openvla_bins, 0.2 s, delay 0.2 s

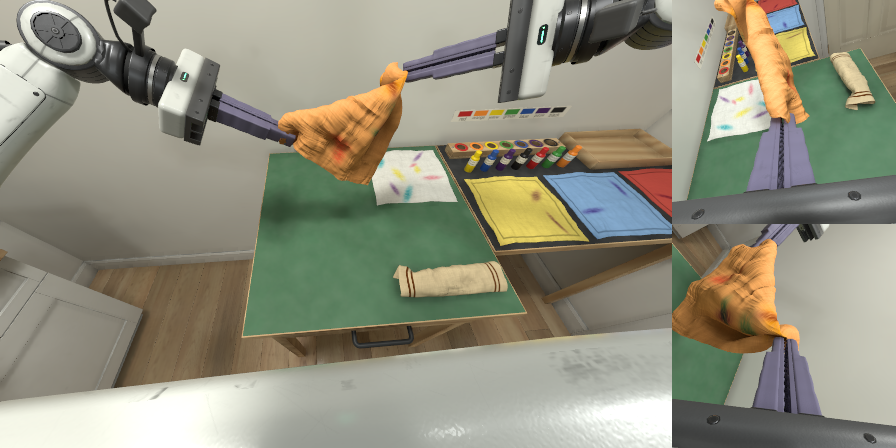R 121 -241 354, -85 -9 52, -14 -91 -39, 2. L -85 -154 390, 84 20 51, 7 89 -46, 2. Base. Head -6 54. Camera 1322, 0 -58 -81

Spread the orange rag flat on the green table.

129 133 133 106 123 137 8 129 120 118 132 113 134 8 128 128 128 128 128
